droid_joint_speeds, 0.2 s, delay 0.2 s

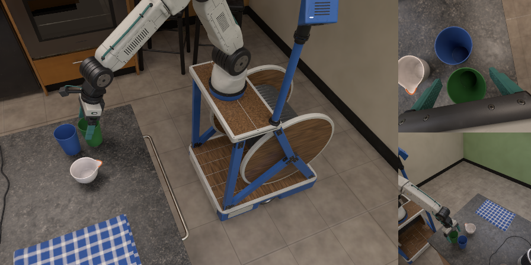R joints -16 22 99 -8 37 -161, 887 138 95, 38 2 -92, 5 -100 0, 100. Camera 816 959 938, -26 -59 -77, -93 38 3

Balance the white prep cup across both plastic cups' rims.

[-0.28, 0.08, -0.31, -0.03, 0.27, 0.08, 0.00]
